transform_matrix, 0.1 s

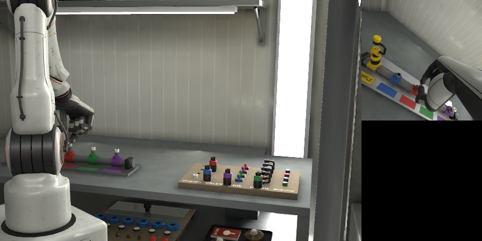R 400 414 76, -1 0 -100, 87 49 -1, 0, tips 24 52 155, 26 80 157, 9 64 89, -15 60 80, -31 59 72. Base. Camera -445 -993 472, 69 70 -19, 71 -70 1
matrix: -0.492 0.870 -0.005 0.400 0.870 0.492 -0.004 0.414 -0.001 -0.007 -1.000 0.076; gripper: 0.000; thumb: 0.024 0.052 0.155; index: 0.026 0.080 0.157; middle: 0.009 0.064 0.089; ring: -0.015 0.060 0.080; little: -0.031 0.059 0.072
base: 0.000 0.000 0.000

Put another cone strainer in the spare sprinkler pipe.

matrix: -0.492 0.870 -0.005 0.401 0.870 0.492 -0.004 0.413 -0.001 -0.006 -1.000 0.071; gripper: 0.001; thumb: 0.025 0.060 0.151; index: 0.028 0.071 0.153; middle: 0.009 0.065 0.089; little: -0.030 0.059 0.073
